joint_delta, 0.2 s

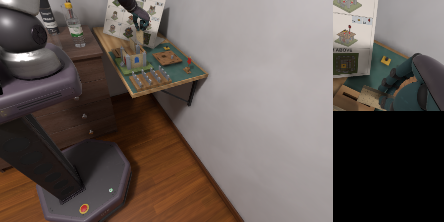R joints -44 34 -23 103 -2 6 46, 580 233 947, 7 25 -97, 98 -18 2, 2, tips 15 36 124, 24 52 126, 7 54 125, -9 41 58, -21 40 53. Torso joints 681. Base. Camera 68 -573 1293, 48 49 -73, 77 -63 9

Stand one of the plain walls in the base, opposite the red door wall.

R549399514594475484456498t501508498i499496498m500497499r499501499l500501499 B500500500
